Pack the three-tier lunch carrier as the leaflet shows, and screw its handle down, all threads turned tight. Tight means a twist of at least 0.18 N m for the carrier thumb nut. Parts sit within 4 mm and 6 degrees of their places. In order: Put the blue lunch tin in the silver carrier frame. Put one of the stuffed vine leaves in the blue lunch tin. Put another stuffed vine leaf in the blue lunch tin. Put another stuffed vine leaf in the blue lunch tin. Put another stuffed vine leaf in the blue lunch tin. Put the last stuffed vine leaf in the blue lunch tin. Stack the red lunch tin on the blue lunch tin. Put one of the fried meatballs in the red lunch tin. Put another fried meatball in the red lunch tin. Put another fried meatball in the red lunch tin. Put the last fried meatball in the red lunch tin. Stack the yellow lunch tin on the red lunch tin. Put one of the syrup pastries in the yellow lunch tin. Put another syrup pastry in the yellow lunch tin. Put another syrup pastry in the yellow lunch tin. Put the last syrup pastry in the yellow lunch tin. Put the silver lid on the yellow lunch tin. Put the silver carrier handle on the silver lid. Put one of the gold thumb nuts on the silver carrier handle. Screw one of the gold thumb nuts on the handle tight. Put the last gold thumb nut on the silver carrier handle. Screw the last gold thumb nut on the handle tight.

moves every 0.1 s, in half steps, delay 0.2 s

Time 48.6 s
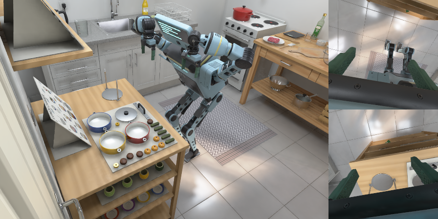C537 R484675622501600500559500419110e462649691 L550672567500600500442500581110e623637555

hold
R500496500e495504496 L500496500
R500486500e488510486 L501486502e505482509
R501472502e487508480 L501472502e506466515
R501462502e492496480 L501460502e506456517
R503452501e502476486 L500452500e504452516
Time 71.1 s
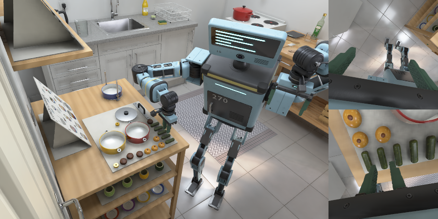C537 R518725492501600500444500583026e475673558 L628635436500600500416500554110e700595462

hold
R500516500
R500534500499500498500e502506504
R499546498
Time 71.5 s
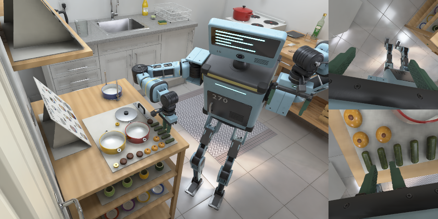C537 R518725492501600499444501583026e475673558 L628635437500600500416500554110e700595462

R499550498
R500544500
R500528500
R500514500
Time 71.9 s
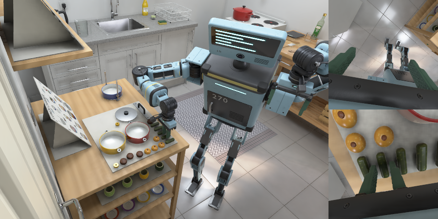C537 R518735492502600499444501583026e476676558 L628635437500600500416500554110e700595462

hold
hold
R500500500500500500497
R500500500500500500496
hold
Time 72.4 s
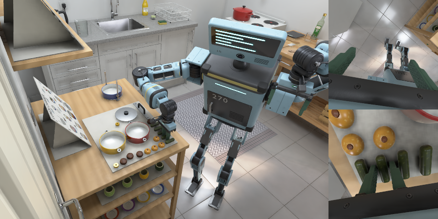C537 R518738492501600499444502583026e476678558 L628635437500600500416500554110e700595462

R501500502500500500497
hold
R500500500500500500497
hold
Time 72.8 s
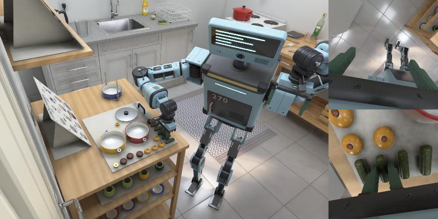C537 R518738492501600499444502583019e476678558 L628635437500600500416500554110e700595462

hold
R500498500
R498482501
R496460505
R482442518499500498500
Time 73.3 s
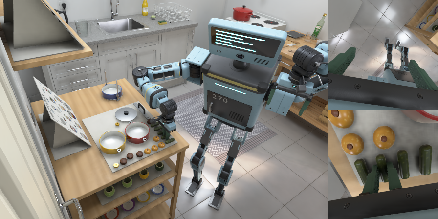C537 R518737492501600499444502583018e476678558 L628635437500600500416500554110e700595462

R466430535
R454432551499498498500
R449438558
R444444562499498498500
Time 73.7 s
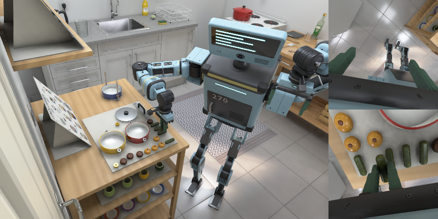C537 R513724498502600498444503583018e475672565 L628635436500600500416500554110e700595462

R443450565
R442452566498498501500
R440454567498498501500
R438458568499498498500
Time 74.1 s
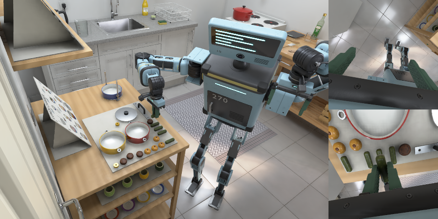C537 R500712511503600497443504582018e477665585 L628635437500600500416500554110e700595462

R438462568
R436464569499500498500
R436466569
R437468570499498498500e533498555
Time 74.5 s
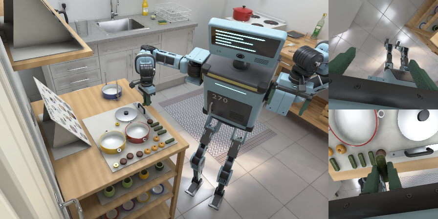C537 R486703526504600495441506581018e483660604 L628635437500600500416500554110e700595462

R435470571
R435472571497498499500
R435474571
R435478574500498500500
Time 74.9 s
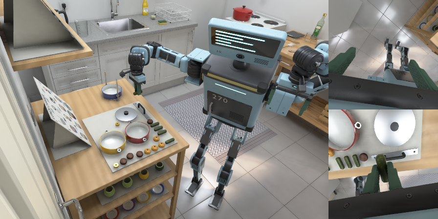C537 R472696542505600494441508580018e491659616 L628635437500600500416500554110e700595462

R434480572500498500500
R434484572
R434490572499500498500e510502511
R433494575497498499500e505504506
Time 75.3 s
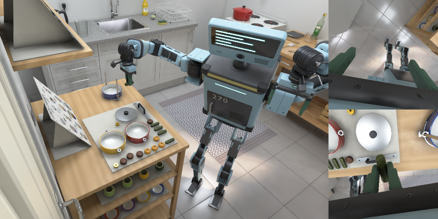C537 R457691558505600493440509579018e496658622 L628635437500600500416500554110e700595462

R433498575e501506502
R435508574500498500500
R433518571
R435532567500500500500
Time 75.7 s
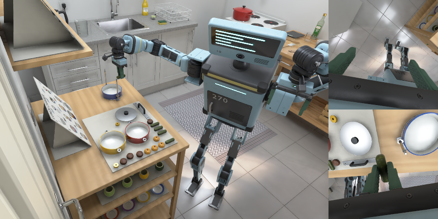C537 R442690574506599491439511578018e498658624 L628634437500600500416500554110e700595462

R442548561500500500500
R456566550500498500500
R468576534
R481568516
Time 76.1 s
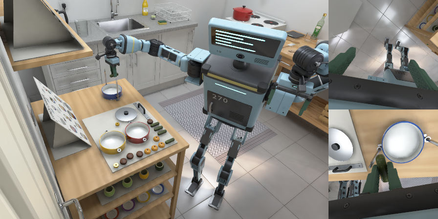C537 R428698589508599490438512578018e496658622 L628635437500600500416500554110e700595462

R493550504500500500500
R500526500
hold
hold
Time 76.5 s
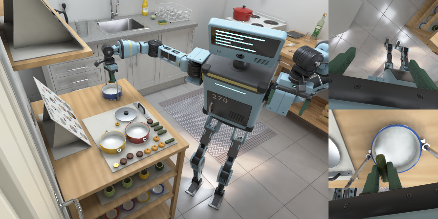C537 R425711592508599490438513577018e495658620 L628635437500600500416500554110e700595462

hold
R499518498
R499540498498502501500e501510502
R499562498
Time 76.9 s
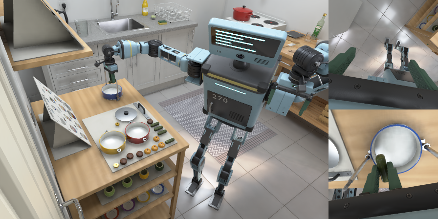C537 R425712592508599490438513577018e495658621 L628635437500600500416500554110e700595462

R497574499
R498576501
R500572500
R500554500
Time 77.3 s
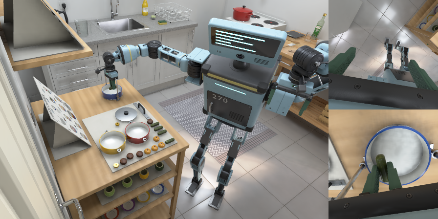C537 R425726592508599489439513578018e494660620 L628635437500600500416500554110e700595462

R500534500
R501516502
hold
hold
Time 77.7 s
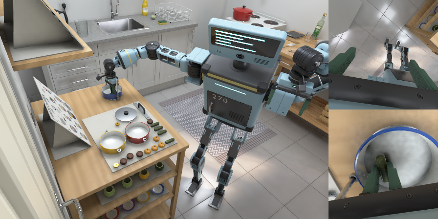C537 R425737592508599489439513578018e493661618 L628635437500600500416500554110e700595462

hold
R499500498500500500505
hold
R500500500
hold
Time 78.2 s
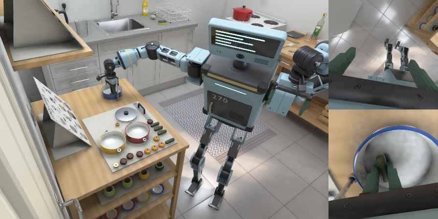C537 R425737592507599489439513578018e493661618 L628635437500600500416500554110e700595462

R500488500
R500470500
R501446502
R501424502e512500514
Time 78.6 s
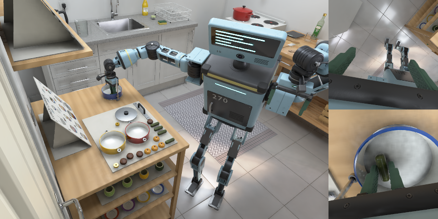C537 R425736592507599489439513578023e493661618 L628635437500600500416500554110e700595462

R500408500500500500504
R500400500
R501400497
R504400494
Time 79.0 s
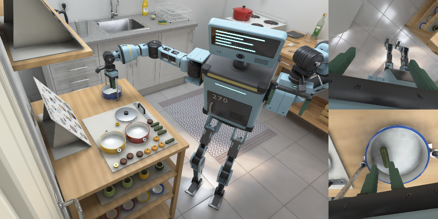C537 R425720592507599489439513578023e495660621 L628635437500600500416500554110e700595462

R519412477
R542436451502500499500e509504509
R560460433503502501500
R564478424
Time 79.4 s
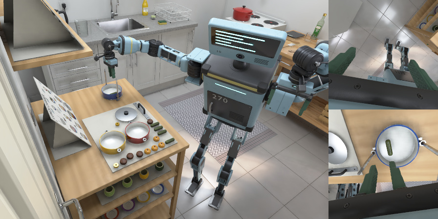C537 R427699590507599489439513578027e495658621 L628635437500600500416500554110e700595462

R568490422
R569498420500500500500
R571502419502502499500
R571506419502502499500e491506491
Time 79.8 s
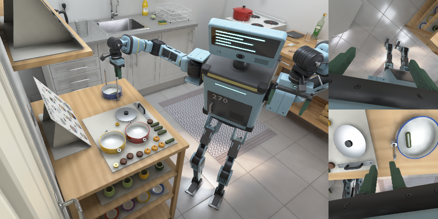C537 R441692575506599491439511579027e498658624 L628635437500600500416500554110e700595462

R571508419
R569510420500502500500
R570512421503502501500
R570512421
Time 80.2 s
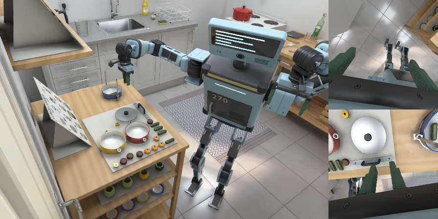C537 R456693557505600492440509579027e497658623 L628635437500600500416500554110e700595462

R570514421500500500500
R568516422502502499500
R568518422503502501500
R568520422
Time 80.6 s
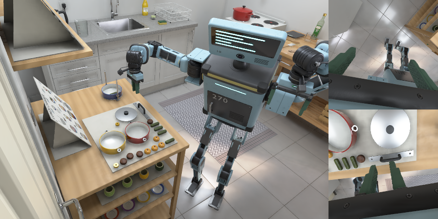C537 R472696540504600494441507580027e491658616 L628635437500600500416500554110e700595462

R566520423500502500500
R564522424501502502500
R567524425e465510415
R567526425503502501500e469508404
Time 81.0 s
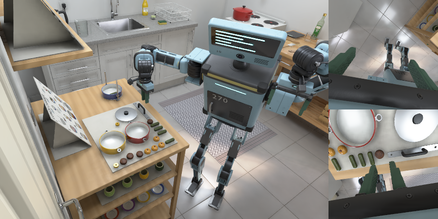C537 R487700523503600495442506581027e483660602 L628635437500600500416500554110e700595462

R564526424
R565530426
R566534428500500500500
R565540429501502502500
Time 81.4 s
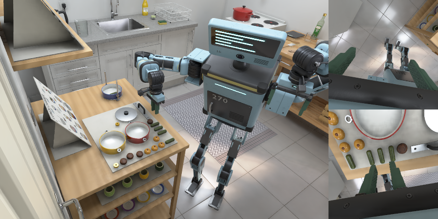C537 R502706507502600497443503582027e476663581 L628635436500600500416500553110e699595462

R559546431
R555552436501500502500
R544552450e514524430
R527546470500502500500e510516459
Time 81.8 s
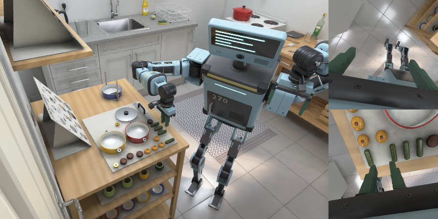C537 R517714491502600499444502583027e475668558 L628635436500600500416500554110e699595462

R511534487
R503516496
hold
hold
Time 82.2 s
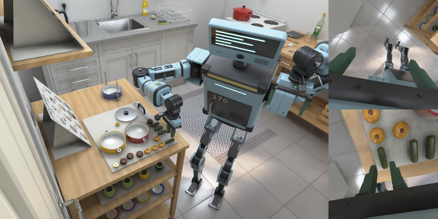C537 R523725484501600500444501583027e477673547 L628635436500600500416500554110e699595462

hold
R500514500
R500532500
R500548500
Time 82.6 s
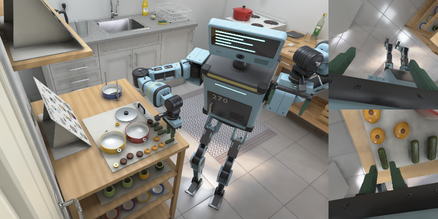C537 R523725484501600499444501583027e477673547 L628635437500600500416500554110e700595462

R500552500500498500500
R502542499
R500528500
R500516500
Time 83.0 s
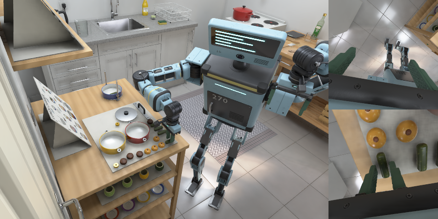C537 R523735484501600499444501583027e478677547 L628635437500600500416500554110e700595462

hold
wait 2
R500498500500500500497
R500498500500500500496
R500500500
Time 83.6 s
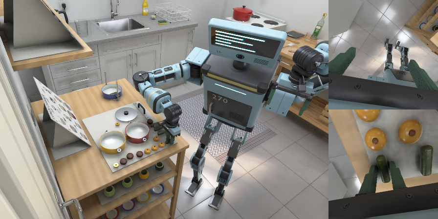C537 R524738484501600499444501583027e478679548 L628635437500600500416500554110e700595462

R500500500500500500497
hold
R500500500500500500497
hold
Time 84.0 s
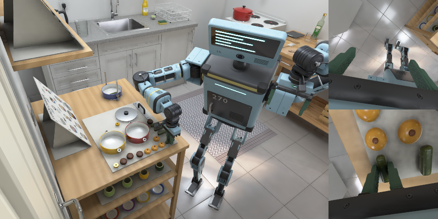C537 R524738484501600499444501583020e478679547 L628635437500600500416500554110e700595462

hold
R499490503
R496472505
R484456517
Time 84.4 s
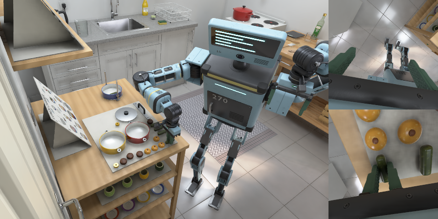C537 R524738484501600499444501583018e478679547 L628635437500600500416500554110e700595462

R465446541503500501500
R449444558
R442448566501498502500e488460590
R439454570
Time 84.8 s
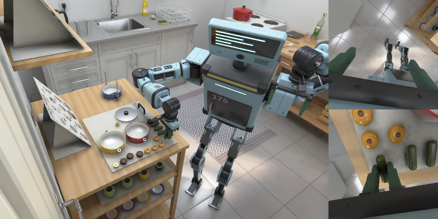C537 R520729488501600500444501583018e476675553 L628635436500600500416500554110e700595462

R437456570503498501500
R438458572
R438458572503500501500
R436460573503498501500
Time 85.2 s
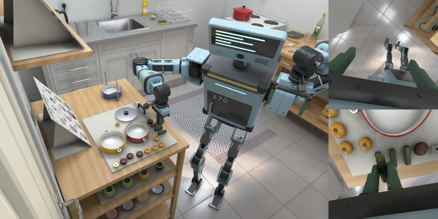C537 R506718503500600500443500582018e475667574 L628635437500600500416500554110e700595462

R436464573504498503500
R436466573
R435466574503500501500
R435466574503498501500
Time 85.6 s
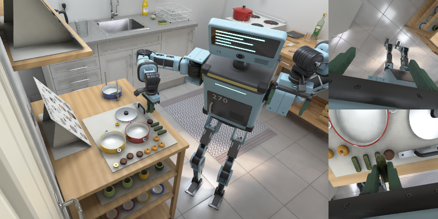C537 R492710519499600502442498581018e479662594 L628635437500600500416500554110e700595462

R435468574504498503500
R435470574
R435472574503500501500e530498545
R436474576503498501500e529502539
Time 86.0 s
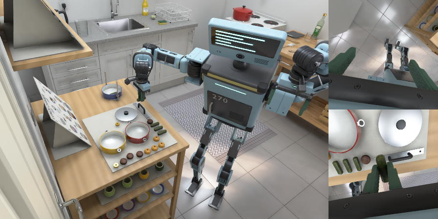C537 R477702535498600503441496581018e487659610 L628635437500600500416500554110e700595462

R434476577504498503500e526500534
R432478578e524498528
R434480577502500504500e521498523
R434482577502498504500e515500517
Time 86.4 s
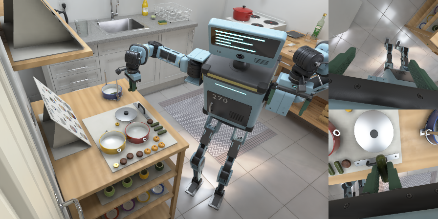C537 R462696552497600505440494580018e494659619 L628635437500600500416500554110e700595462

R432486578504498503500
R431490576
R431494576503498501500
R432498578
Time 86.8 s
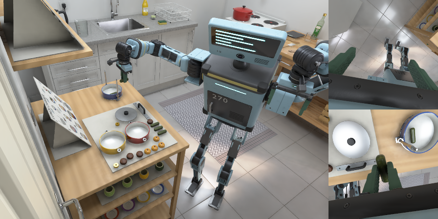C537 R447692569495600506439492579018e497658623 L628634437500600500416500554110e700595462

R432506578502500504500
R433518575502500504500e495504494
R434532572504498503500e489506488
R442550561504498503500e493504490
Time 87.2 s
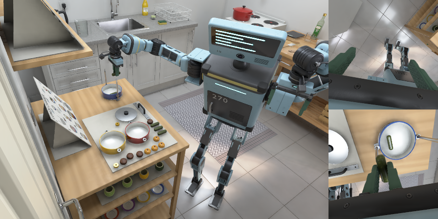C537 R432692586494600507439491579018e498657624 L628635436500600500416500554110e700595462

R455568548e491504491
R469570532502500504500
R484560513
R495538503
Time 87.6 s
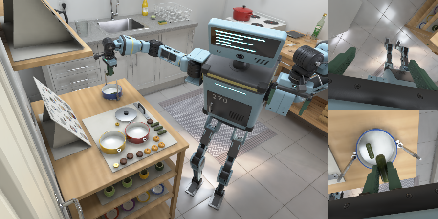C537 R419702600493599508438490578018e495658621 L628634437500600500416500554110e700595462

hold
R501504497
hold
hold
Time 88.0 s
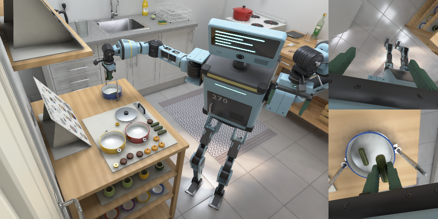C537 R417711602492599509439488578018e495659621 L628634437500600500416500554110e700595462

R500518500
R499540498
R497560499500498500500
R499574498
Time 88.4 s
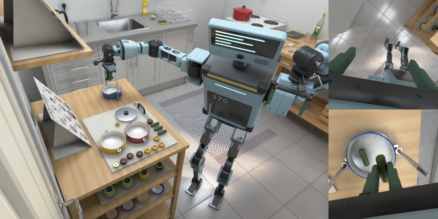C537 R417713602492599509439488578018e495659621 L628635437500600500416500554110e699595462

R500578500
R500572500
R500554500
R500534500
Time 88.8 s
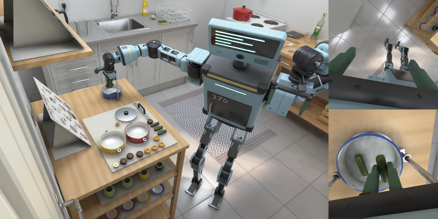C537 R417729602492599509438488578018e494660620 L628635437500600500416500554110e699595462

R500516500
hold
hold
hold
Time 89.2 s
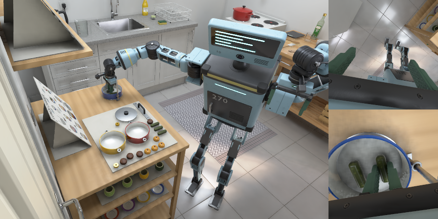C537 R417737602492599509438488578018e493660618 L628635437500600500416500554110e699595462

hold
R500500500500500500504
hold
hold
hold
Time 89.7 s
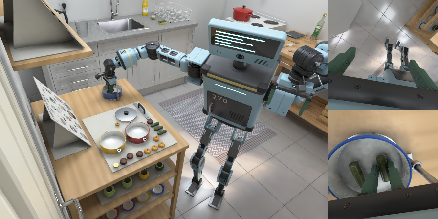C537 R417737602492599509438488578022e493660618 L628635437500600500416500554110e699595462

R500490500
R500470500e507504510
R500446500
R500424500
R501410502502500499540
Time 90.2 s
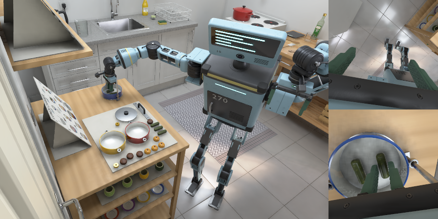C537 R417732602492599508438488578022e493661619 L628634437500600500416500554110e700595462

R500400500500500500540
R502398499500498500539
R504398495500496500500e493498495
R519412479499488498500
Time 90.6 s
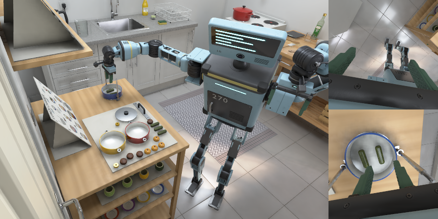C537 R417712602492599508438488577050e495659621 L628635436500600500416500554110e700595462

R542436454499480498500
R560458438501472497500
R569478429499470498500
R571492423498468496500e514506515
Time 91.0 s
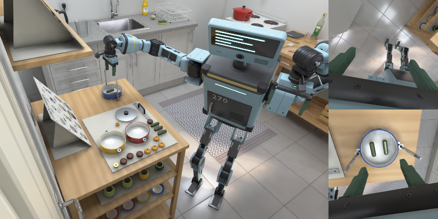C537 R423695595491599507429489570068e496658622 L628634437500600500416500554110e700595462

R571500423498466496500e510508511
R571506423498464496500e509504509
R573510424497464495500e505502504
R572512425497464495500e495506496
